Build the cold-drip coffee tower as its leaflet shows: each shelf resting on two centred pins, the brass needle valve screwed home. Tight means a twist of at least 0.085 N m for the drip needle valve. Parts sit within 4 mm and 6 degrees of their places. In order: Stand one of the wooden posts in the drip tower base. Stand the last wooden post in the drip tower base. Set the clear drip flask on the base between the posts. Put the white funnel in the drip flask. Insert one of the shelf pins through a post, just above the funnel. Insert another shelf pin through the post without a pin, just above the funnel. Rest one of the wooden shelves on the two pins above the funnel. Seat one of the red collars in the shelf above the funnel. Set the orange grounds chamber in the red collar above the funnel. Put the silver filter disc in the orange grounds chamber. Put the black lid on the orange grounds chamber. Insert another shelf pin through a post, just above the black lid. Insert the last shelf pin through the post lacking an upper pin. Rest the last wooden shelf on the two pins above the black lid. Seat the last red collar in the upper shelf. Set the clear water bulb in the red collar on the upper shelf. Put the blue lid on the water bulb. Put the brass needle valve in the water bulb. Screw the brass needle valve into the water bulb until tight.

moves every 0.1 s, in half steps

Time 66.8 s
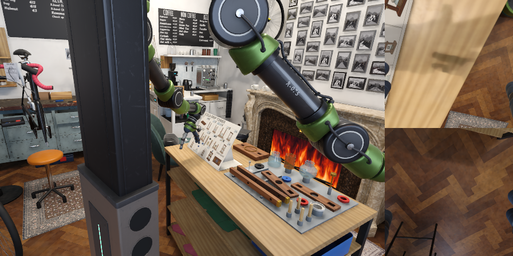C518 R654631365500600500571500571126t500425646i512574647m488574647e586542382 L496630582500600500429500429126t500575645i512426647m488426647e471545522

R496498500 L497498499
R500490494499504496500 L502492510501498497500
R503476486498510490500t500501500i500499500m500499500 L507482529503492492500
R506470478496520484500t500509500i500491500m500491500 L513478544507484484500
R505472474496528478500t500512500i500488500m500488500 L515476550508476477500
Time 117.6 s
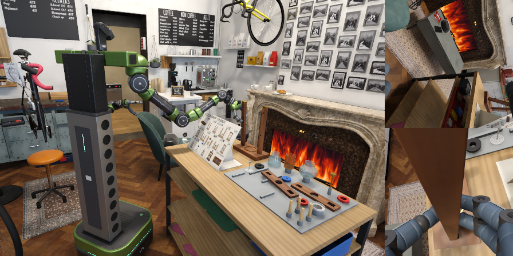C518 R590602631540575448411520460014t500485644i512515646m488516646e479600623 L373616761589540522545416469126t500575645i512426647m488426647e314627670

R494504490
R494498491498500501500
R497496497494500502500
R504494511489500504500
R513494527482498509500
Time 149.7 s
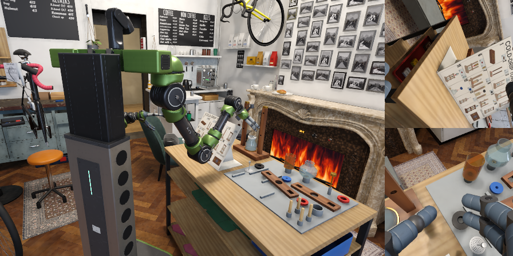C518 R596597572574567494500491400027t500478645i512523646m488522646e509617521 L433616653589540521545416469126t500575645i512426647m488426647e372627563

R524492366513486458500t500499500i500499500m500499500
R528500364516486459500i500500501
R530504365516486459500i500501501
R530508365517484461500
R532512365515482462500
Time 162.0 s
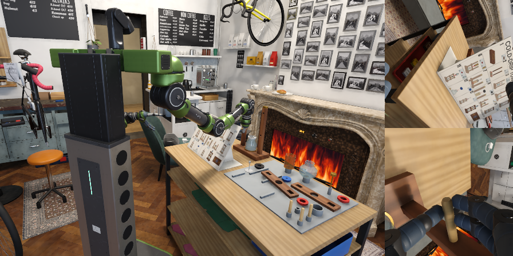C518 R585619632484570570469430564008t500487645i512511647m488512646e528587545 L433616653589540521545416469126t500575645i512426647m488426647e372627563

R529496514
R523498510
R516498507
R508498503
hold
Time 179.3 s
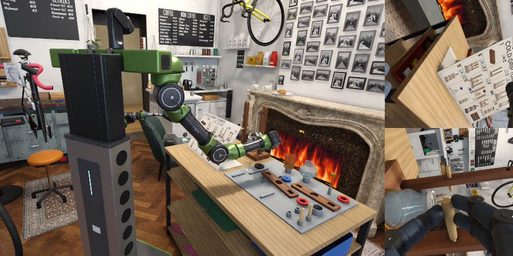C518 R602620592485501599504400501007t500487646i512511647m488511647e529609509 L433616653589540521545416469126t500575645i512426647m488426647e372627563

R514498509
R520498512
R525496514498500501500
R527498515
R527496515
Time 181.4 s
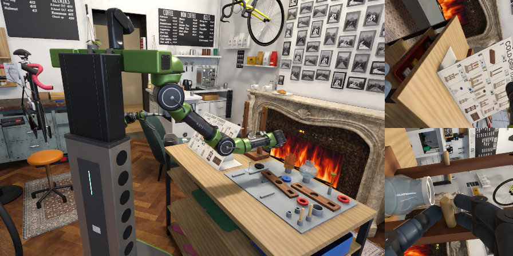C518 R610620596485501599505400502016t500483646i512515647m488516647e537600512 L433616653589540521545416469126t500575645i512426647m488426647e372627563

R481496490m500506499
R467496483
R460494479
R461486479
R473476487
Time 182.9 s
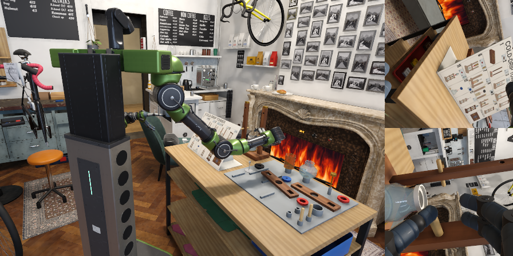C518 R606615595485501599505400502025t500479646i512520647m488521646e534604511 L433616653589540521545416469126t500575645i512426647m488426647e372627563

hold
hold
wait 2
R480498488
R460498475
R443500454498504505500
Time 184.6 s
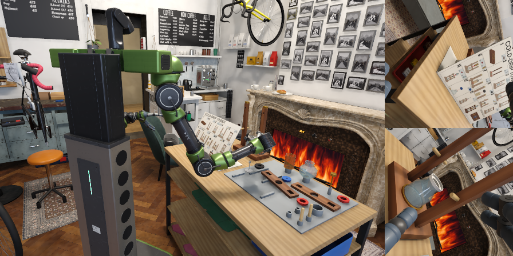C518 R597616569522507597548412495073t500455645i512545647m488544647e512622497 L433616653589540521545416469126t500575645i512426647m488426647e372627563

R506500457504536531500
R508500456504536531500
R509500458505536530500
R511500457505536530500
R512500459507538529500
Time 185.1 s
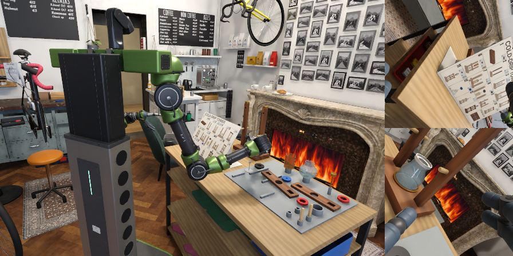C518 R599617559545512588563426478074t500454646i512545647m488544647e505625494 L433616653589540521545416469126t500575645i512426647m488426647e372627563

R513500458507540528500
R514500460507540528500
R514498460506540526500
R515498462506540526500
R515498462508540525500
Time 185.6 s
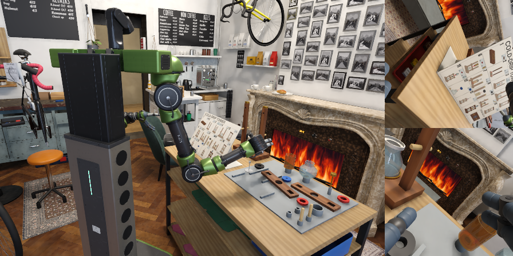C518 R604617550566521572567441455074t500454646i512545647m488544647e499627492 L433616653589540521545416469126t500575645i512426647m488426647e372627563

R518498463507540523500
R518500463507540523500
R518498463507542523500
R518498463507542523500
R520498464509542522500
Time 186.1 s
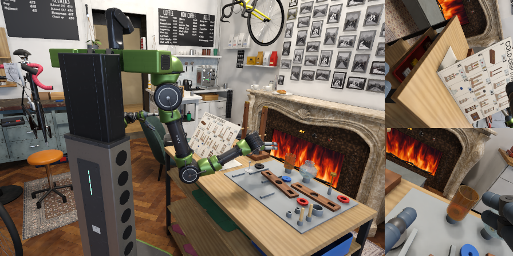C518 R608618542581531550559456432074t500454646i512545647m488544647e496628492 L433616653589540521545416469126t500575645i512426647m488426647e372627563

R520500464509542522500
R521500466507542523500
R523500465506542521500
R523498465506542521500
R523498465508542520500
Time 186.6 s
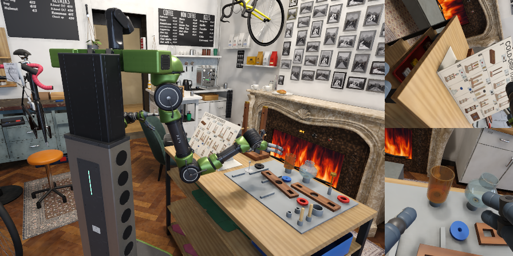C518 R614618534586543526541469414074t500454646i512545647m488544647e497628493 L433616653589540521545416469126t500575645i512426647m488426647e372627563

R525498466509542522500
R525500466509542522500
R525500466509542522500
R525500466509542522500
R526500468509542522500
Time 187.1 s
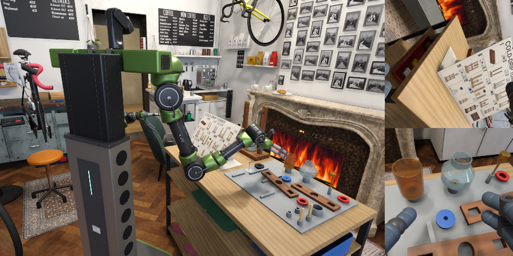C518 R619619526582557502516480403074t500454646i512545647m488544647e502626495 L433616653589540521545416469126t500575645i512426647m488426647e372627563

R528500467509542522500
R528502467509542522500
R528502467511542522500
R528502467511540522500
R528502467513540523500
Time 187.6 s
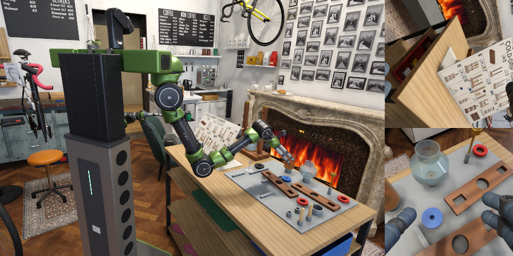C518 R626620519569571483488487402074t500454646i512545647m488544647e512622497 L433616653589540521545416469126t500575645i512426647m488426647e372627563

R530504467513540523500
R531504469513540523500
R531506469513540523500
R531506469515540522500
R530508467517540521500
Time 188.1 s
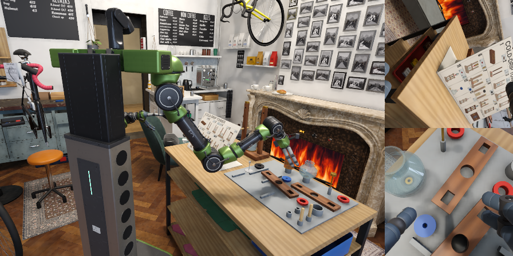C518 R632622512548584473461493408074t500454646i512545647m488544647e524615498 L433616653589540521545416469126t500575645i512426647m488426647e372627563

R530510467520538522500
R529512469520538522500
R529512469521538522500
R529514469521536520500
R529516469523536519500
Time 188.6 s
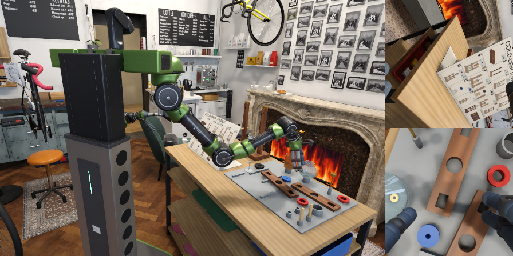C518 R639626505525594476437497423074t500454646i512545647m488544647e535606496 L433616653589540521545416469126t500575645i512426647m488426647e372627563

R527518470523536519500
R526522468524536518500
R528528467526536518500
R531540464527534515500
R532550461527532515500
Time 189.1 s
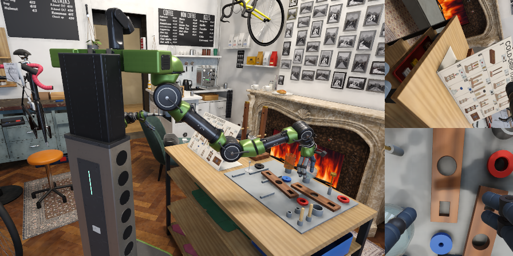C518 R645632499506599490419499442074t500454646i512545647m488544647e544597491 L433616653589540521545416469126t500575645i512426647m488426647e372627563

R525560466522526511500
R518560476515518505500
R508542488
hold
R499502496502500499500
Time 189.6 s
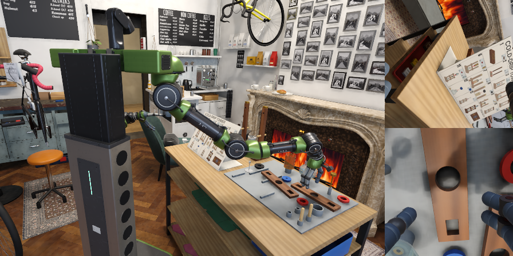C518 R649643495500600500412500453074t500454646i512545647m488544647e547593488 L433616653589540521545416469126t500575645i512426647m488426647e372627563

hold
R497498499500500500500
hold
hold
R497516499
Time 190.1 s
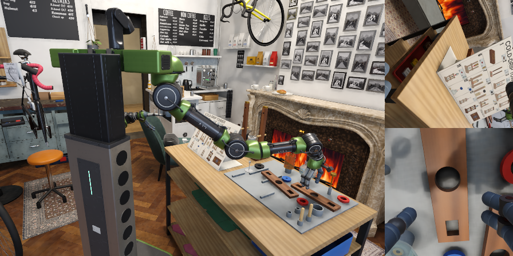C518 R649643494500600500412500453074t500454646i512545647m488544647e547593487 L433616653589540521545416469126t500575645i512426647m488426647e372627563

R497534499
R497546499
R497546499t500504500i500496500m500496500
R497542499t500505500i500495500m500495500
R497536499t500505500m500495500
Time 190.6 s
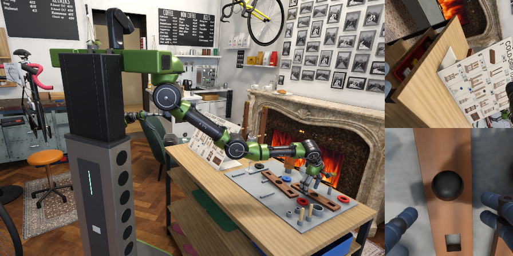C518 R649652494500600500412500453069t500457646i512543647m488542647e547593487 L433616653589540521545416469126t500575645i512426647m488426647e372627563

R497524499t500505500i500495500m500495500
Rt500505500i500495500m500495500
Rt500505500i500495500m500495500
Rt500505500i500495500m500495500
Rt500505500i500495500m500495500
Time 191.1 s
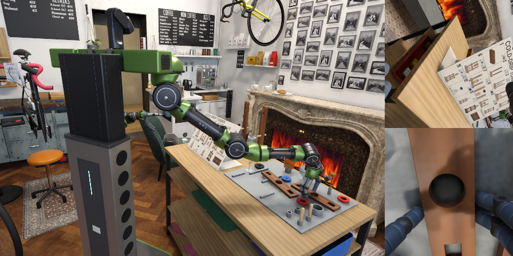C518 R649655494500600500412500453056t500464646i512537647m488536647e548592487 L433616653589540521545416469126t500575645i512426647m488426647e372627563

Rt500505500i500495500m500499500
Rt500500499i500495500
Rt500503499i500498499m500497499
Rt500511498i500492499m500491499
Rt500519495i500487497m500485497
Rt500521495i500484497m500484497
Rm500483497
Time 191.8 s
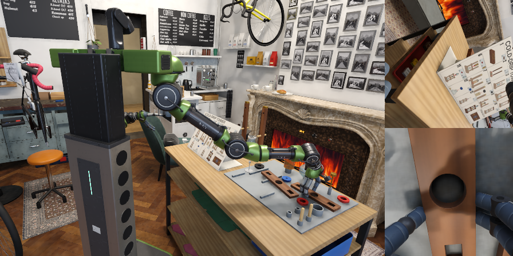C518 R649655494500600500412500453050t500467645i512535646m488535646e548592487 L433616653589540521545416469126t500575645i512426647m488426647e372627563

R498486501i500483497
R498468501
R497448499
R495436498
R493422492
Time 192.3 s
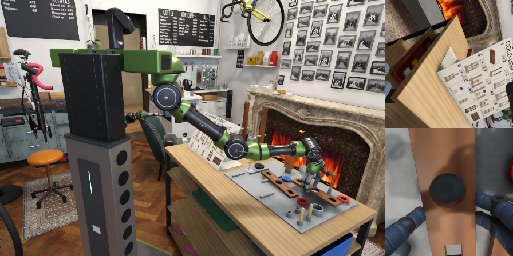C518 R649649494500600500412500453050t500467645i512535646m488534646e547593487 L433616653589540521545416469126t500575645i512426647m488426647e372627563

R492406484
R492390475498500501500
R493378466
R495372461
R502370456499502503500
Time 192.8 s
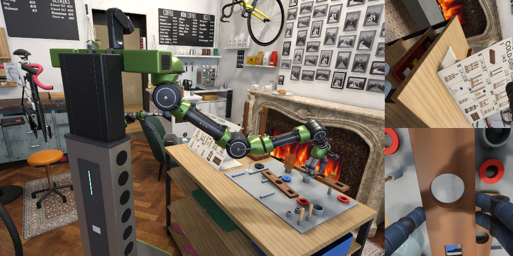C518 R649626489500600499412500453050t500467645i512535646m488534646e549591485 L433616653589540521545416469126t500575645i512426647m488426647e372627563

R507372452497506503500
R514372449497508503500
R518376448499510503500
R523376444498512501500
R525378443498514501500
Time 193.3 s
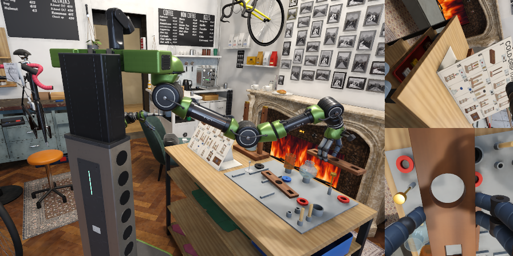C518 R653597477498600498409497459050t500467645i512535646m488534646e557575480 L433616653589540521545416469126t500575645i512426647m488426647e372627563

R523378439500516500500
R521378440500518500500
R517376440499520498500
R509374441499524498500
R499374444501526497500
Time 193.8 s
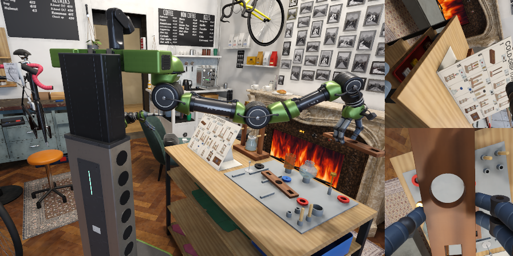C518 R657570464498600499404497473050t500467645i512535646m488534646e563552474 L433616653589540521545416469126t500575645i512426647m488426647e372627563

R488374449501526497500
R478374451501524497500
R475386458501520497500
R476404467
R480432478
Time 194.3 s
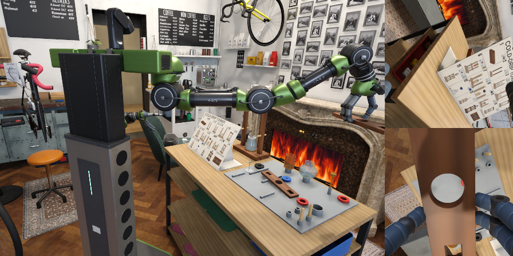C518 R654548456499600500401499487050t500467645i512535646m488534646e564535469 L433616653589540521545416469126t500575645i512426647m488426647e372627563

R487462488500502500500
hold
hold
hold
hold
hold
